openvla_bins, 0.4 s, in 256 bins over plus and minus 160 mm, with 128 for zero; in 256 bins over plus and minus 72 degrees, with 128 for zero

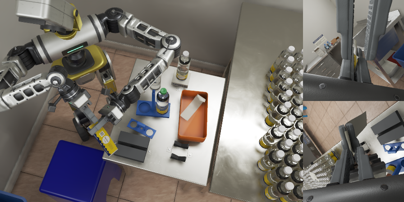R -218 67 1087, 47 72 51, -57 -19 80, 14. L -222 113 1090, -67 67 -32, -48 -6 88, 2. Base. Camera 1393, 0 -43 -90

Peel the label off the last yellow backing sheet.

128 128 128 128 128 128 32 128 128 128 128 128 128 1 128 128 128
